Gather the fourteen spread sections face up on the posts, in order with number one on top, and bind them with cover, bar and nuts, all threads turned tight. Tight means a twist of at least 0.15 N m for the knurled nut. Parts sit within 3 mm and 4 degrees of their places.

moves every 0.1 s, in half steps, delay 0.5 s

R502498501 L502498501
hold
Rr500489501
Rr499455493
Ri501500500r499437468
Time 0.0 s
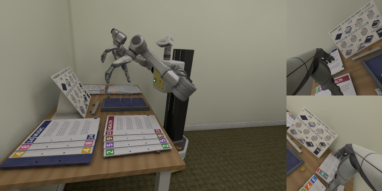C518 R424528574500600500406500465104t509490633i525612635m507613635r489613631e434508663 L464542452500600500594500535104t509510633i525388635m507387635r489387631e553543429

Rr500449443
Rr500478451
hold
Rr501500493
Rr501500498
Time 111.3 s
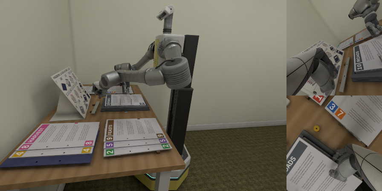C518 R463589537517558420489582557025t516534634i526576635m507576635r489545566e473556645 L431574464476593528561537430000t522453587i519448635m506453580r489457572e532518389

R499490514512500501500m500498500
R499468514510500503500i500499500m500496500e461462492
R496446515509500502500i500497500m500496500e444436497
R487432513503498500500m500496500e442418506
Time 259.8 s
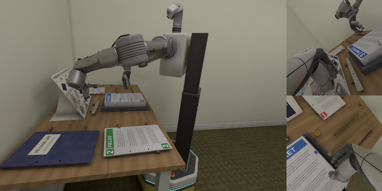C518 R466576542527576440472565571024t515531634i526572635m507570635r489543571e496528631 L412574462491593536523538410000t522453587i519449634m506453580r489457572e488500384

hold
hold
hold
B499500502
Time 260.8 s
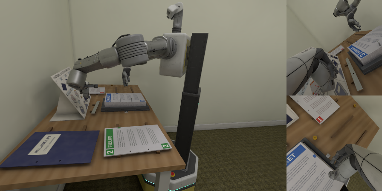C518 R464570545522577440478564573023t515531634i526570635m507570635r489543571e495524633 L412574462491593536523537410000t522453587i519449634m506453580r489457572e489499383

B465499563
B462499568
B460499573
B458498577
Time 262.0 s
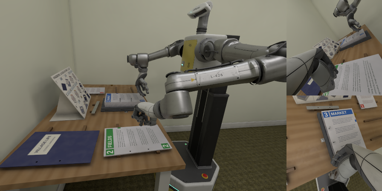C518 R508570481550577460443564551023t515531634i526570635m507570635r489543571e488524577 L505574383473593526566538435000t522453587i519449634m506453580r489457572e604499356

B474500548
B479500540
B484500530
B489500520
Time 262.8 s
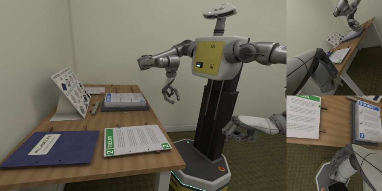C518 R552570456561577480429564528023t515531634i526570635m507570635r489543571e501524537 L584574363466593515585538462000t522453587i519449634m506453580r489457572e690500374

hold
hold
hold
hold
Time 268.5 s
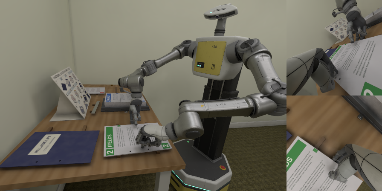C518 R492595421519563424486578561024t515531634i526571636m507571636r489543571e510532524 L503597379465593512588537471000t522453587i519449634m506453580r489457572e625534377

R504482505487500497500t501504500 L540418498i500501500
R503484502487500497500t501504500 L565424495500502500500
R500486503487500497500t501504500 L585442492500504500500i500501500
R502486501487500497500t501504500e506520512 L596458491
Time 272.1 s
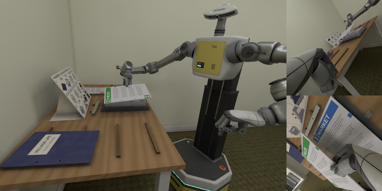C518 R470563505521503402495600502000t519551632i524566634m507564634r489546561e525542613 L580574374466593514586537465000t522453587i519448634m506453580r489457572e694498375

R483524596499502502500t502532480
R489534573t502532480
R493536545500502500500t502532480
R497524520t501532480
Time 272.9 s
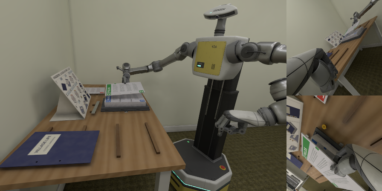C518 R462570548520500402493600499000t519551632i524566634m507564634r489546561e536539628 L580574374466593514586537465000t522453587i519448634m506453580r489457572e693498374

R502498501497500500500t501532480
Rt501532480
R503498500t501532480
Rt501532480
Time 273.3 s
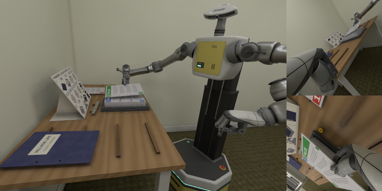C518 R461574551519500402493600499000t519551632i524566634m507564634r489546561e537540627 L580574374466593514586537465000t522453587i519448634m506453580r489457572e693498374

Rt501532480
Rt501532481m499486494
Rt501532481
Rt501532480i498481492 L503500500
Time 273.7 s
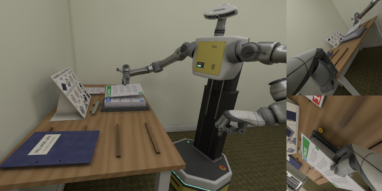C518 R461574551519500402493600498000t519551632i524566634m507564634r489546561e537540627 L580574374466593514586537465000t522453587i519448634m506453580r489457572e693498374

R501498498t501532480 L504500498
Rt501532480
Rt500532480 L503500500
Rt500532480
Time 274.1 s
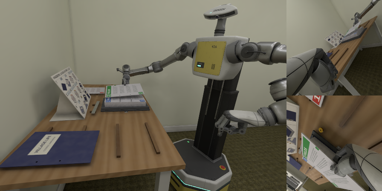C518 R461574551519500402493600498000t519551632i524566634m507564634r489546561e537540627 L580574374466593514586537465000t522453587i519448634m506453580r489457572e693498374

Rt500532480
R503496492498500503500t500532480
R507498478498500509500t500532481
R509498469499498512500t500532481
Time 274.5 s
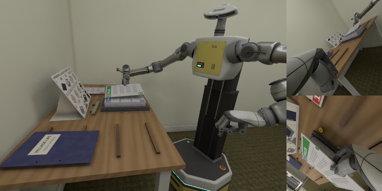C518 R461574551519500402493600498000t519550632i524566634m507564634r489546561e537541627 L580574374466593514586537465000t522453587i519448634m506453580r489457572e694498375

R510498467499498512500t500532481
R507498475500500510500t500532480
Rt500532481
Rt500532481
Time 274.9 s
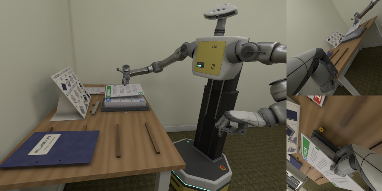C518 R461574550519499402492600498000t519550632i524566634m507564634r489546561e537541627 L580574374466593514586537465000t522453587i519448634m506453580r489457572e694499375

Rt500532481
Rt500532481
Rt500532481
Rt500532481
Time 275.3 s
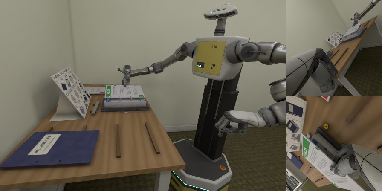C518 R463574543520501402484599498000t519550632i524566634m507564634r489546561e538543627 L580574374466593514586537465000t522453587i519448634m506453580r489457572e694499375

Rt499532481
Rt499532481m499487494
Rt499532481
Rt499532481
R505492491t499532481
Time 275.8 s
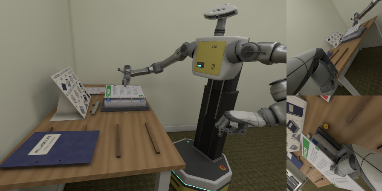C518 R463574543520502402484599498000t519550632i524566634m507564634r489546561e538543627 L580574374466593514586537465000t522453587i519448634m506453580r489457572e694499375

R508482476497500498500t499532481
R511480470t499532481
R509486469t499532481
R507496472t499532481
R507504478t499532481
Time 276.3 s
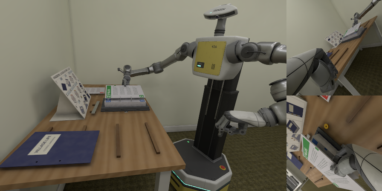C518 R463574543520502402484599498000t519550632i524566634m506564634r489546561e538543627 L580574374466593514586537465000t522453587i519448634m506453580r489457572e694499375

R507512485t498532481
R505516494t498532481
R503514500t498532481
R502506501t498532481
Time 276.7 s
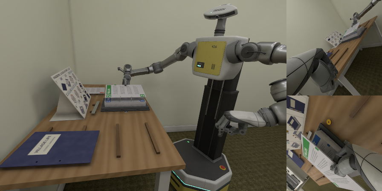C518 R464571537520501402485599498000t519550632i524566634m506564634r489546561e537543626 L580574374466593514586537465000t522453587i519448634m506453580r489457572e694499375

R502500501t498532481
Rt498532480
R502498501t498532480
Rt498531481
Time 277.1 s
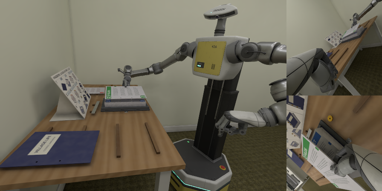C518 R465574534520500402485599497000t519550632i524566634m506563634r489546561e537544624 L580574374466593514586537465000t522453587i519448634m506453580r489457572e694499375

Rt497531481
Rt497531481
Rt497531481
Rt497531481
Rt497531481
R500496503t497531481
R498490503500502500500t497531481
R498492503500504500500t497531481
R500502503t497531481
R502506501t496531481
Rt496531481
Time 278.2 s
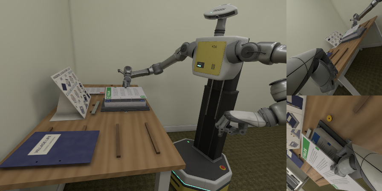C518 R465575534520500402485599497000t519551632i524566634m506563634r489546561e537545624 L580574374466593514586537465000t522453587i519448634m506453580r489457572e694499375

Rt496531481
R502498501t496531481
Rt496531481
Rt496531481
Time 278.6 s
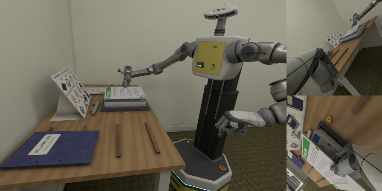C518 R464575534518501402485599498000t519551632i524566634m506563634r489546561e537545624 L580574374466593514586537465000t522453587i519448634m506453580r489457572e694499375

Rt496531481
Rt496531481
Rt496531481
Rt495531481
Rt495531481
R502500501502500497500t495531481
R502506501511502493500t495531481
R502510501516504489500t495531481
R503512500517504488500t495531481
R502510501520502490500t496516492i500490497m500494498
R500508500523502493500t500499500i500501500m500499500
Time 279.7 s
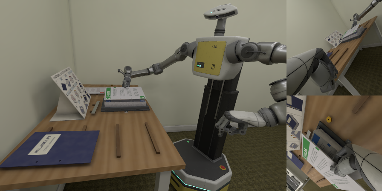C518 R464575534518501402486599498000t519550632i524566634m506563634r489546561e537545624 L580574374466593514586537465000t522453587i519448634m506453580r489457572e694499375

R500504500525502497500m500500499
R502500501524500501500i499502500m500501500
R502498501525500504500t500501499i500502500m500501499
R502496501526500502500i500502500m500501499
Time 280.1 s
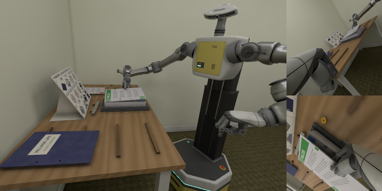C518 R464578534517511402493599510000t519551632i524565634m506563634r489546561e534541624 L580574374466593514586537465000t522453587i519448634m506453580r489457572e694499375

R502494501526500502500t499496499i500505500m500505499
R500496503525500504500t498487501i501507501m500508500r500498505
R500498503525498504500t497485502i501505501m501508501r500499506
R499500507526498505500m501507501r500499506
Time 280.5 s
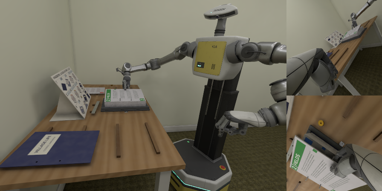C518 R464580534516529406495596529002t518547632i524567634m506565635r489546561e529534625 L580574373466593514586537465000t522453587i519448634m506453580r489457572e694499375

R499502507526500505500t499495501i500499500m501508501r500499505
R501502506525500504500m501505501r500498504
R499500507523500503500i500498500r500499503
R499500507519500502500t500499500
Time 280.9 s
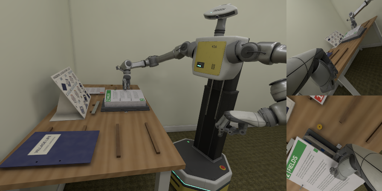C518 R464580534515545412493589544012t517543632i525572635m506569634r489546562e524527624 L580574374466593514586537465000t522453587i519448634m506453580r489457572e694499375

R500500510514500501500m500501501
R500500513513500503500i500498500
R497490513513500503500m500499501
R499474514512498501500m499497500
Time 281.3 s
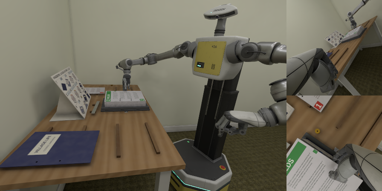C518 R464581536513563424490578562027t516532634i525574635m507576635r490543570e520521622 L580574374466593514586537465000t522453587i519448634m506453580r489457572e694499375

R495456506509496502500m499496500
R487440497509494502500i500499500m500496499
R478446483507490501500i500498500m500496500
R471466469503486500500i500499500
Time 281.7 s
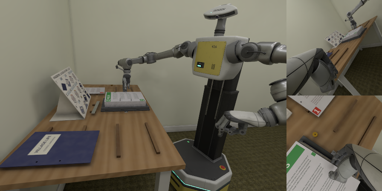C518 R463582539512572431489570571028t515531634i525573635m507577636r489543571e517519620 L580574374466593514586537465000t522453587i519448634m506453580r489457572e694499375

R475486470500486500500
R488494486
R498496499
hold
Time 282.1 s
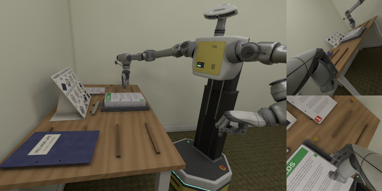C518 R461572539513577437485564575025t515531634i525571635m507572635r489543571e514513618 L580574374466593514586537465000t522453587i519448634m506453580r489457572e694499375

hold
hold
hold
hold
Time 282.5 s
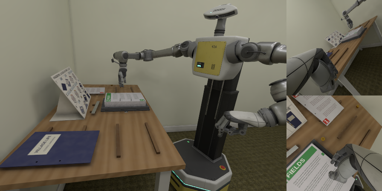C518 R456569534518577439480564574023t515531634i525570635m507570636r489544571e510513612 L580574373466593514586537465000t522453587i519448634m506453580r489457572e694499375

hold
hold
hold
R500500503
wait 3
B502499499
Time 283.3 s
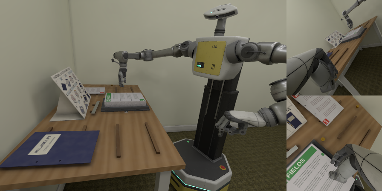C518 R456569535518577439480564574023t515531634i525570635m507570636r489544571e510513612 L580574374466593514586537465000t522453587i519448634m506453580r489457572e694499375

B508497494
B517493488
B526489482
B534485476
B541482471
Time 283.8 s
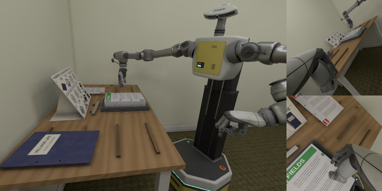C518 R456569535518577439480564574023t515531634i525570635m507570636r489544571e510513612 L580574374466593514586537465000t522453587i519448634m506453580r489457572e694499375

B547480467
B551478464
B555476461
B557475459
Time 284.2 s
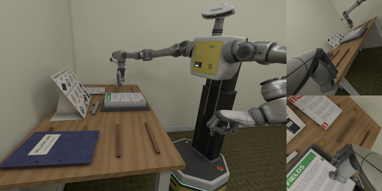C518 R450569540515577438482564575023t515531634i525570635m507570636r489543571e505513615 L568574374466593516584538462000t522453587i519448634m506453580r489457572e681499372

B557474459
B556474460
B554476462
B550478464
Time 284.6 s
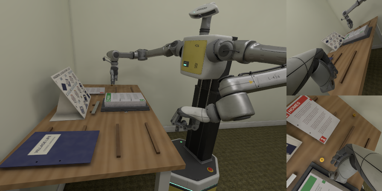C518 R431569556510577437490564576023t515531634i525570635m507570636r489544571e494513626 L532574380468593519580537454000t522453587i519448634m506453580r489457572e645499366

B545481468
B538484473
B531487478
B523490483
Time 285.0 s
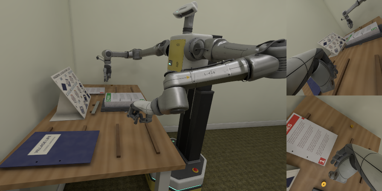C518 R412570576503577436498564577023t515531634i525570635m507570636r489544571e481513641 L493575390470593522575537445000t522453587i519448634m506453580r489457572e599499364

B514494490
hold
hold
hold
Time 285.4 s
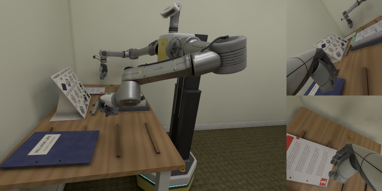C518 R394570600496577436507564576023t515531634i525570635m507570636r489544571e472512654 L455574405473593525568537437000t522453587i519448634m506453580r489457572e562498367

hold
hold
hold
hold
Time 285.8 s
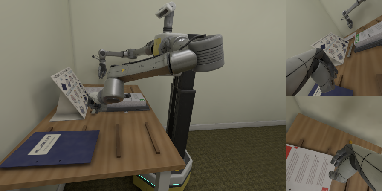C518 R390570607494577436509564576023t515531634i525570635m507570636r489544571e469512658 L443574411474593526566537435000t522453587i519448634m506453580r489457572e550498369

hold
R500498503500498500500 L492498524500502500500
R496502505 L478496551498506499500
R492504504503496500500 L468494574498508499500
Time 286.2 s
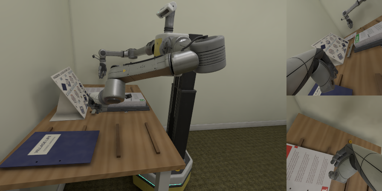C518 R390569607493577436509564576023t515531634i525570635m507570636r489544571e469513658 L444574410474593526566537435000t522453587i519448634m506453580r489457572e550499369

R491504505503496500500 L462494587498508499500
R489502504503494500500 L461494592497508500500
R486502502503494500500 L462492594497510500500e428514505
R483504502503494500500 L462494597498510499500
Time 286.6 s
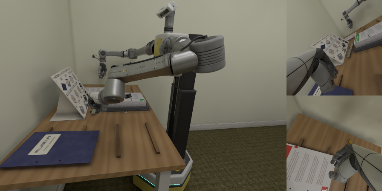C518 R390569607494577436509564576023t515531634i525570635m507570636r489544571e469513658 L443574412474593526566537435000t522453587i519448634m506453580r489457572e548499369

R480506502503494500500 L461496596500510500500
R478504503504494501500 L462496594499508502500
R479506501503492502500 L463496596497508500500
R479508501503492502500 L463498596498510499500
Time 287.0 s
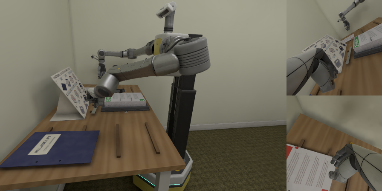C518 R388571608496578438507563578023t515531634i525570635m507570636r489544571e467513656 L435574430477594526562535430000t522453587i519448634m506453580r489457572e536501369

R478506503503494500500 L463498596500510500500
R478508503503496500500 L463500596499508502500
R478510503504494501500 L463500596497508500500
R478510503 L466500595497508500500
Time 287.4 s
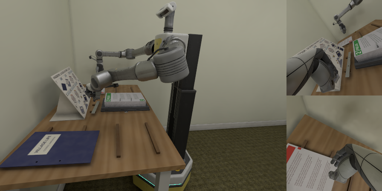C518 R383572608500579439503561579023t515531634i525570635m507570636r489543571e463513653 L427573451480594527557534425000t522453587i519448634m506453580r489457572e521510372

R479510501502496501500 L466500595499508502500
R480510500502496501500 L466502595500510500500
R482512501503496502500 L466502595498510499500
R482514501504496501500 L466504595497508500500
